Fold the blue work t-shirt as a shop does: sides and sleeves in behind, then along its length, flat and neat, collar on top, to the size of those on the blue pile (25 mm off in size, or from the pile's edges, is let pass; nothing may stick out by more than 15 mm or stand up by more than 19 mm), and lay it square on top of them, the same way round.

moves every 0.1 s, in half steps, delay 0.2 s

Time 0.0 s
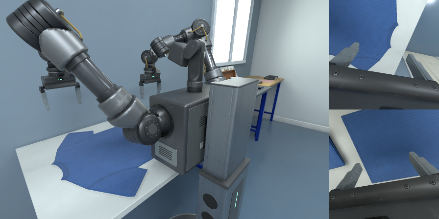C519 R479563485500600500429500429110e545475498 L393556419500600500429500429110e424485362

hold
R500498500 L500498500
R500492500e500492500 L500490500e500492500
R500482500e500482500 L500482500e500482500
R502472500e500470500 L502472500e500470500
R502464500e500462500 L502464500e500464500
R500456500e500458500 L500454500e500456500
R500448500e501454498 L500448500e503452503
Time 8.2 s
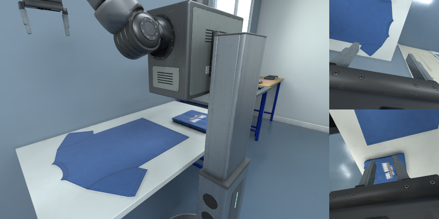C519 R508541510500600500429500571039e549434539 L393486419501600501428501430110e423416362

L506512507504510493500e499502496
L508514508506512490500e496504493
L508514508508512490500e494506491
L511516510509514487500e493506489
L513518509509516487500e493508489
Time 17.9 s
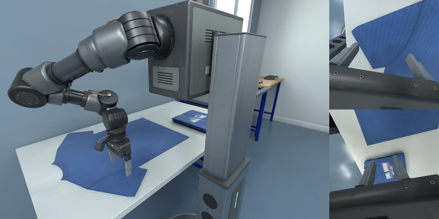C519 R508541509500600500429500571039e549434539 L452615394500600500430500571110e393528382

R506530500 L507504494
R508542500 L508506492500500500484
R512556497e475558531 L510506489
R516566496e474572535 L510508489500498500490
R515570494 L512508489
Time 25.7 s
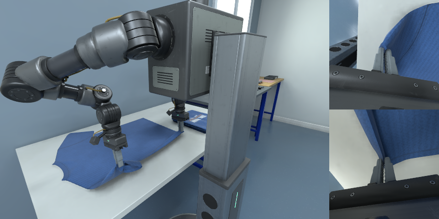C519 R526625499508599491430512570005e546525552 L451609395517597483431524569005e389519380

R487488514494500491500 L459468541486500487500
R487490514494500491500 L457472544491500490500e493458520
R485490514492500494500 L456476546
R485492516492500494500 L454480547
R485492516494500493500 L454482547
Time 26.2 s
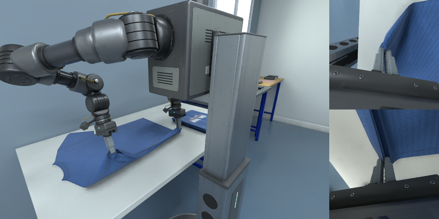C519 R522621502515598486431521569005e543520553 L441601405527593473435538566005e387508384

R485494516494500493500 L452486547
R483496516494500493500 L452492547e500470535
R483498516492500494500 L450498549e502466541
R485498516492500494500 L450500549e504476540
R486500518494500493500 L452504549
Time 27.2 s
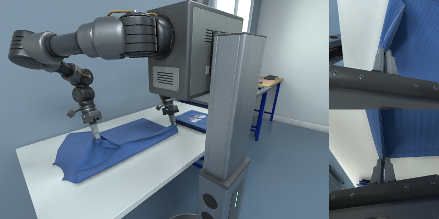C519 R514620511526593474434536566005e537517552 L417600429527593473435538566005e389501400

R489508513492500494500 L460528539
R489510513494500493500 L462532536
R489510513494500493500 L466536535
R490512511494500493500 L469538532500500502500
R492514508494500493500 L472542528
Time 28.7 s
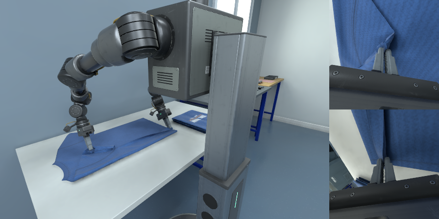C519 R508629517540582460442557558005e522526540 L398628448527593473434538565005e407524427

hold
hold
hold
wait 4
R497498503 L498500500
R493498504500500500507 L499498502500500500507
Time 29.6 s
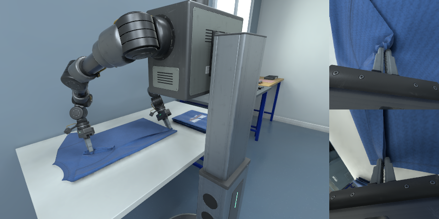C519 R508630517541582460442557558005e522526539 L398630448526593473434537566005e408524427

R491498506503500503500 L497498503502500501500
R493498506508500508513 L495498503505500505516
R492496508511500512500 L493498506508500508500
R490494509514500513508 L492498510509500510508
R490496511514500515500 L490498511511500512500
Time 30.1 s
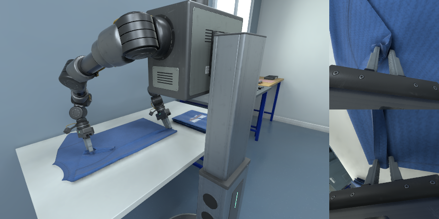C519 R507629518538585463440553560022e522525540 L397629449524594476434535566022e407524426

R490498511514500515500 L490500511511500510500
R492500510514500515500 L490498509510500508500
R491500506514500513500 L492500508508498508500
R495500503508500508500
L500500502
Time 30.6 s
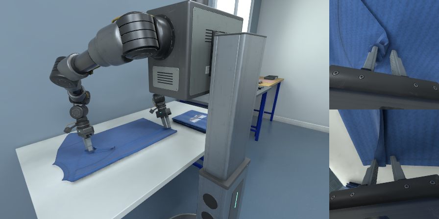C519 R504629521526593475434536566030e530521547 L394629451516598484431522569030e401520419

hold
hold
hold
R500500502500500502500
R500500502503500503500 L500500500502502501500
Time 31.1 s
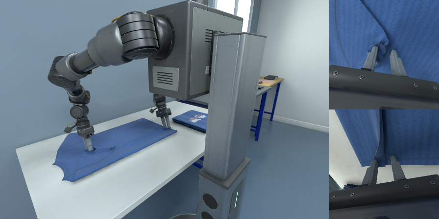C519 R504629521524594476433534566030e530521547 L394629452515598485430521569030e401520418

R499500502505500505500 L498502500505502505500
R497500503508500508500 L495502503506500507500
R495502503511500510500 L494504508508500508500
R493502506511500512500 L493504512508500508500
R492502508513500511500 L491502515511500510500
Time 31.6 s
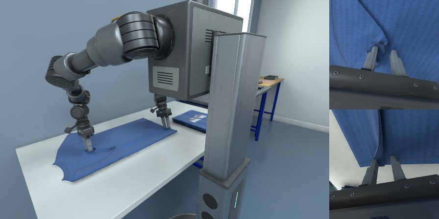C519 R503629522520596480432528568030e532520548 L394630452511599488430517570030e399520417

R490502511514500513500 L490502517511500510500
R488502511512500514500 L485502522508500508500
R488502511512500514500 L480502528508500508500
R487502514512500514500 L476500537508500508500
R484500518513500511500 L476500537506500507500
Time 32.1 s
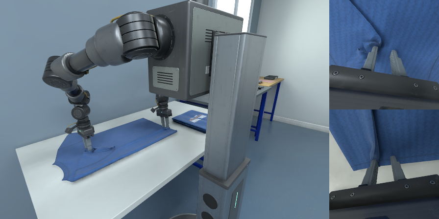C519 R500629524508599492430512570030e536520550 L390630457503600497429504571030e399520415

R479500522511500510500 L476498537
R473498525508500508500 L475498533
R472496530505500505500 L477494531
R470490530 L479492524
R472478528 L482482519
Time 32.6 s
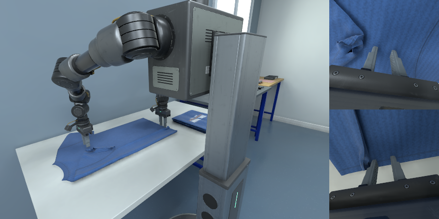C519 R496629529501600499429501571030e537519550 L385630465500600499429501571030e402521421

R477466522 L485472514
R483460516 L488466511
R490462511 L492468508
R493468506 L495474505
R497476503 L497482503
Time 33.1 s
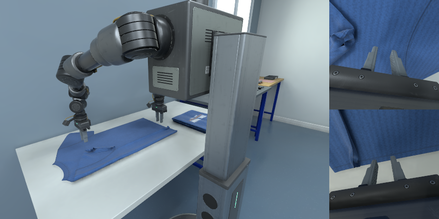C519 R490623535500600500429500570030e534515551 L381624470500600499429501571030e404519425

L500492500
hold
R500500500
hold
hold
R503498497500500502500 L503498497502496500500
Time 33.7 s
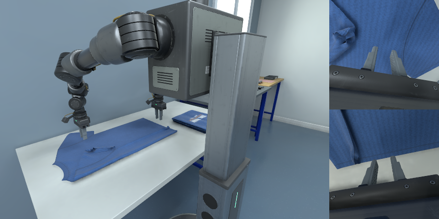C519 R489618536500600500429500571030e534511552 L380621470500600499429501571030e403517425

R507498494500500502496 L507496494504492499504
R512496489503500503500 L514492488506486499500
R515496484505500505495 L521488484507482496509
R519496479505500505500 L526486479507476496500e468484446
R523498478505500505496 L529486476509472496505e468486438
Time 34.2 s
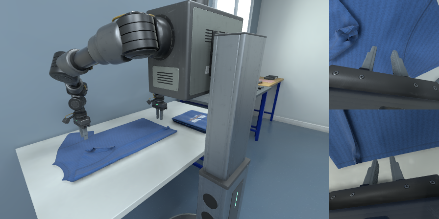C519 R490618535499600501429498571023e536511552 L382620469501600502424499566039e401516421

R525498477506500507500 L531486476511470493500
R525498475506500507496 L531488476511470493504
R523498476506500507500 L531490476511470493500
R521498478508500506497 L532490478511470495505
R521498478508500506500 L533492475511470495500
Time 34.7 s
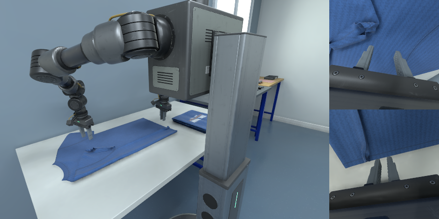C519 R496617529493600507429491570015e540512554 L389617463503599511411498545048e393514406

R521498478506500507500e506504500 L533494477511470495505
R522500480506500507500e504504499 L531496476511470493500
R522500480508500506497 L532496478511470493503
R521502478508500508500 L531498476511470495500
R521504478508500508500 L532498478512470497500
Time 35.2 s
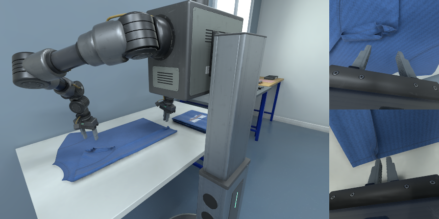C519 R502617523487598513430481569008e543513555 L398615456503597522401499516061e389516388

R523504478508500508500 L531500476510470500500
R521504478508500508500 L533502475511470503503e501510461
R521508478508500508500 L535504475511470503500e503514462
R522508480508500508503 L537506474511470503500e505520462
R520510481508500508503 L535506475513470503500e507522463
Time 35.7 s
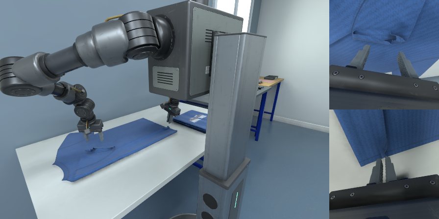C519 R507618518480596520432471568008e544519554 L406615450495595532401498490064e389520377

R518510483508500508492e512536491 L535508475513470503504e510524467
R515512486508500508500 L533508475511470501500
R514512488508500508500 L531510476511470503500
R510514491508500508500 L528512481511472503500
R507516494506500507500 L526516479511470503504
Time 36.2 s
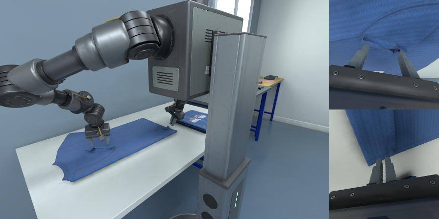C519 R512621514473592527435462565000e546526551 L415617444483591538407498463068e392526369

R505522497e532526496 L520518483513470503500
R505528497e540528496 L517522484511472503500
R505530497e532522496 L512534489507482502500
R502526500e520512497 L508546492
R500520500e514510497 L505548495
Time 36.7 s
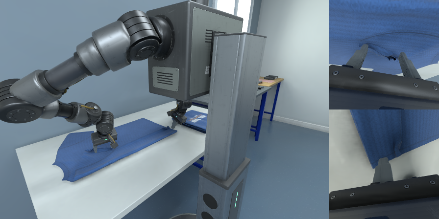C519 R513627512470591530436458564000e553533550 L420623440472587541418500443072e397535364

R500514498e516510498 L501536498
L502520500
R500502500
hold
hold
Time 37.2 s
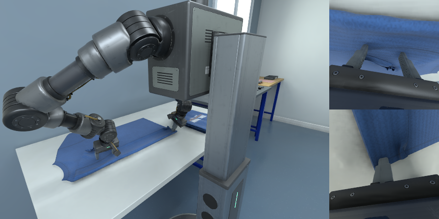C519 R513630512470591530436458564000e556535550 L420631439471587541418500442072e399540364

hold
L500500500498500499500
R502500500500500498500 L500500500497500497500
R502500500497500497500 L500500500495500495500
R500500500494500493500 L500500500492500494500
R499500502492500492500 L500500502490500492500
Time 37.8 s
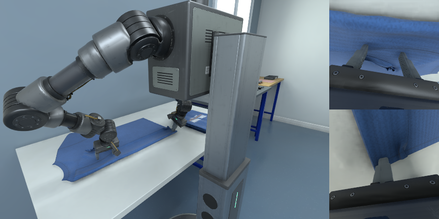C519 R513630512470591529436458564000e556535550 L420630439472587540418501442072e399539364

R497502503492500492500 L499502502487500491500
R497502503492500492500 L497502505485500491500
R497502503491500490500 L497502505483500490500
R497500505491500490500 L495502505485500489500
R497500505489500490500 L495502505485500489500
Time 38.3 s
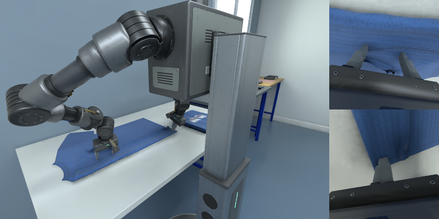C519 R513631513477595523433468567000e553533550 L420631440479593531418501442072e397538372

R497502505489500490500 L494500508485500491500
R495502505492500492500 L494500510485500491500
R493500506492500492500 L492502510485500491500
R493500506492500492500 L493502512485500489500
R495500505491500490500 L491500513485500489500
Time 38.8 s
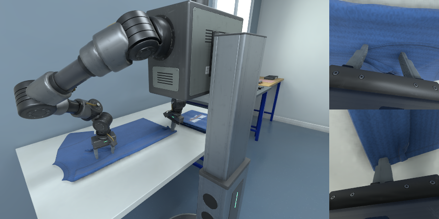C519 R512631514484598516431478569000e552531551 L419631441486597520418500442072e396536379

R495502505491500490500 L489500515485500491500
R494502510489500490500 L486500520485500491500
R494502510489500490500 L483500525485500491500
R493500512492500492500 L481500530487500491500
R492502510492500492500 L479500532490500492500
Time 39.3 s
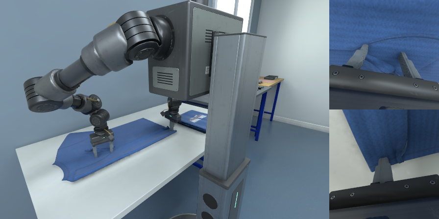C519 R510631516493600507429490570000e549528552 L416631446496600507418500442072e397535392

R489502513492500492500 L476500535493500496500e508488548
R485500514494500493500 L474500535
R480498519497500497500 L470500538
R477500524 L470500538500500500500
R474500527 L469500541
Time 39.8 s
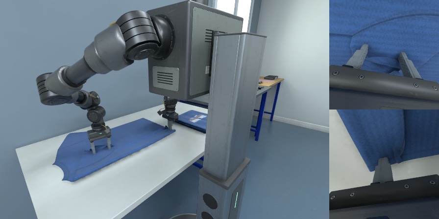C519 R508632519500600501429499570000e545526551 L410632454500600500418500442072e399533403

R472500528 L469498543
R472500528 L469500541
R472500528 L469500541
R474500527 L471500540
R476498527 L469498541
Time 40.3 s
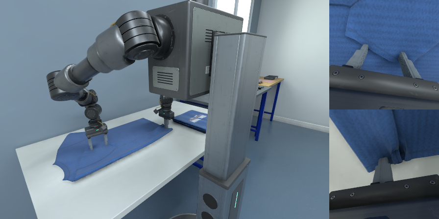C519 R501632526500600500429500571000e542525551 L402632464501600500418500443072e403532413

R479494524 L470496536
R480486519 L473492532
R485480514 L481484521
R490476509 L485476514
R493478506 L488474509
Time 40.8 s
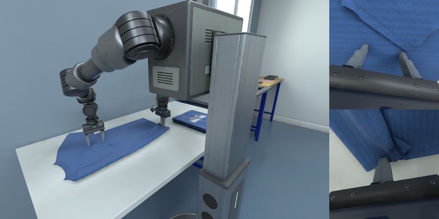C519 R495630532500600500429500571000e540522551 L395631474501600500418500442072e408530423

R495484503 L493480506
L499490502
hold
R500498500
hold
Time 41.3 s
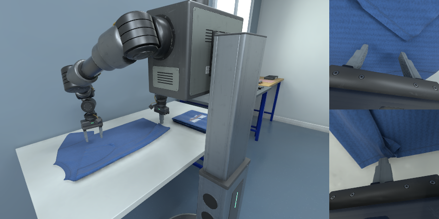C519 R494626533500600500429500571000e539520551 L393626475500600500418500443072e407528424

hold
hold
R503500495
R508498492
R515496484
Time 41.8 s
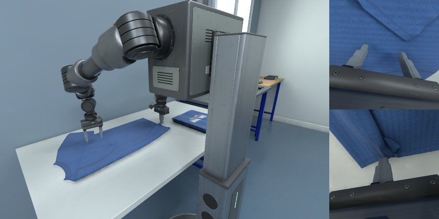C519 R494626533500600500429500571000e539520551 L393626475500600500418500442072e407528424

R519496479
R526498471
R531502468
R533510465
R529518468
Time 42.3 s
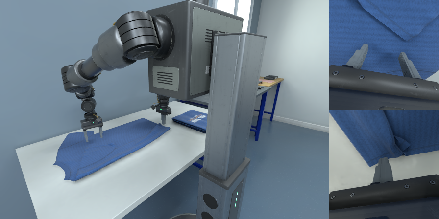C519 R498625528500600500429500571000e542520552 L393626475500600500418500442072e407528424

R521522476
R512524489
R503522495
R500518500
R502510500
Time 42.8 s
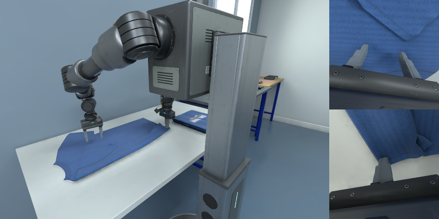C519 R504631522500600500429500571000e544525551 L393626475500600500418500442072e407528424

R505504497
R509500494
R510500491
R514500490
R516500490
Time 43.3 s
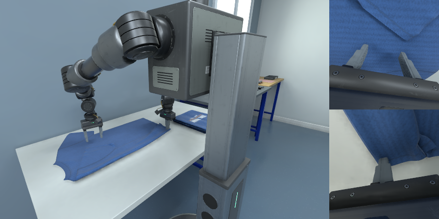C519 R505632521500600500429500571000e545526551 L393626475500600500418500442072e407528424

R518500489
R516500490
R516500488
R516500488
R517500487
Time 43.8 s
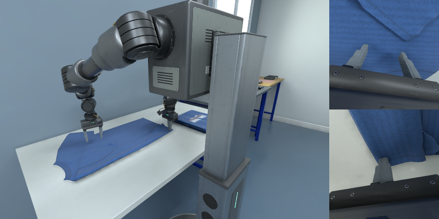C519 R509632518500600500429500571000e547527551 L393626475500600500418500442072e407528424

R517500487
R516500488
R516500488
R516500488
R517500485
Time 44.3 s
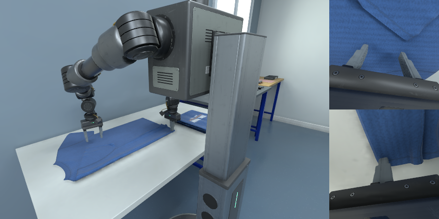C519 R513632515500600500429500571000e549528552 L393626475500600500418500442072e407528424

R517500487
R516500488
R514500488
R512500489
R508500492
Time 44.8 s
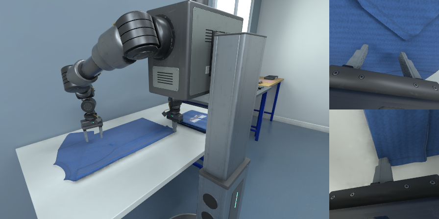C519 R517632512500600500429500571000e551529552 L393626475500600500418500442072e407528424

R505502497
hold
R502500500
hold
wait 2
R500490500 L500494498
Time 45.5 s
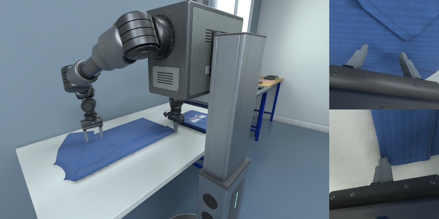C519 R518632511500600500429500571000e552529552 L393626475500600500418500442072e407528424

R498478500 L499488496500500500496
R495464503 L497478495
R491452506500500500510e489462513 L496470493500500500492
R483438513500500500508 L495458489e474470480
R473430517500500500509 L497454486500500500495
R462426522 L494450485
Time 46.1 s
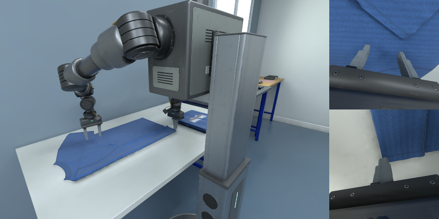C519 R517624512500600500429499571010e550522554 L392621474500600500418500442064e403524421

R455426526500500498511 L495452487500500498496
R450430529 L495450489
R446436530500500500504 L497452486500500500496
R445442528 L495450487e480462484
R443444529 L495450487500500500496e480452486
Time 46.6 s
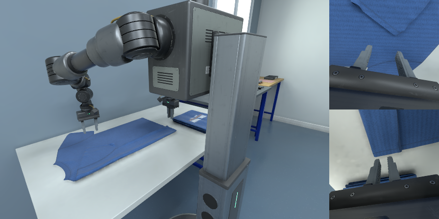C519 R506606518500600500429500571021e544508556 L391609471500600500418500443051e397517415

R443448529 L495448487e482450486
R441452527500500500504 L497450486500500498495e484450485
R437454528 L497450486e485448491
R433456529500500500503 L494452485498500500496e488448486
R431458528e454458483 L495450487e491446488
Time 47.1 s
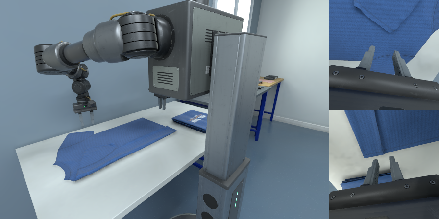C519 R493593525500600500429500571025e539499556 L390597468500600501418501443042e394507411

R430462526e447450476 L495452489500500500497e491450488
R434468525e451456475 L495456489e491450490
R444476522 L495464489e494456491
R457484517 L498472492e497466495
R472490513500500500503 L501482496
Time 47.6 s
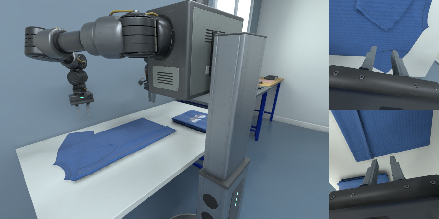C519 R475583532500600500429500571028e526488550 L388584464500600500418500443035e391492408

R487496505 L500492498
R497500503
hold
hold
hold
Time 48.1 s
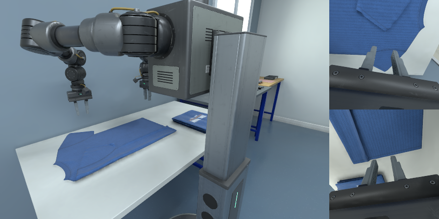C519 R469581534500600500429500571031e523487548 L388581464500600500418500443035e391489407

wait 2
R500502500e500506500 L502502500e502502500
R500512500e500516500 L502512500e502514500
R502526500e500528500 L500526500e502528500
R500540500e500538500 L500538500e500538500
R500552500e498550499 L500552500e502546501
R500552500e500548500 L500552500e500548502
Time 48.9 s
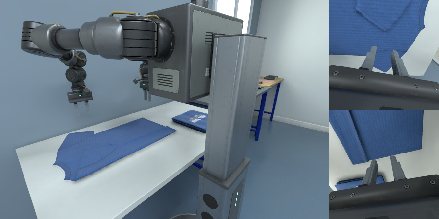C519 R469583534500600500429500571031e523490548 L388584464500600500418500443035e391492407

R500550500e500548500 L500550500e500548502
R500540500e500540500 L500538500e500540500
R500534498e500536500 L500534500e500536500
R501538498e500540500 L500540500e502540500
R502546500e500546500 L502548500e502548500
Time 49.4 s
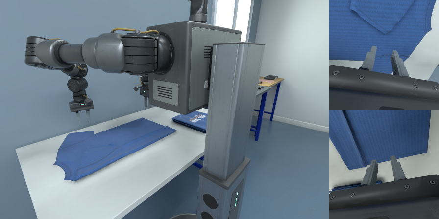C519 R469597534500600500429500571031e523503548 L388597464500600500418500443035e391505408

R500546500e500546498 L500546500e502548500
R498546500e500548500 L500546500e500546500
R500544500e500546500 L500544500e500544500
R502538500e500540500 L502538500e502538500
R502532500e502532500 L500532500e500534500
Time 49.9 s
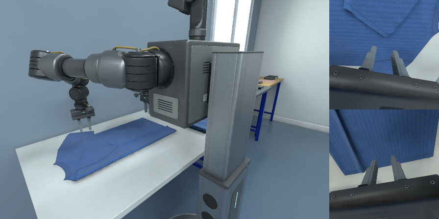C519 R469607534500600500429500571031e523512548 L388607464500600500418500443035e391515408

R500530500e500532500 L500530500e500534498
R500526500e502530501 L500524500e500530498
L500512500
hold
hold
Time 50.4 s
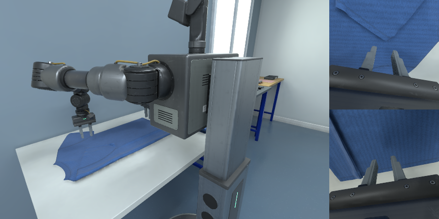C519 R469616534500600500429500571031e523522548 L388616464500600500418500443035e391524407

hold
hold
hold
R499500504500504502500 L497500503
R500500508501508504500 L492500508502500501500
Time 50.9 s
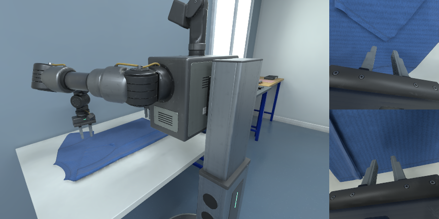C519 R469616534500600500429500571031e523522548 L388616464500600500418500443035e391524407

R500500515500516508500 L483500515507500504500
R497502519500522510500 L474500521510498508500
R494500526500528515500 L466500527513498509500
R493500529500532516500 L462500530515500511500
R493500531500534516500 L461502532516500513500
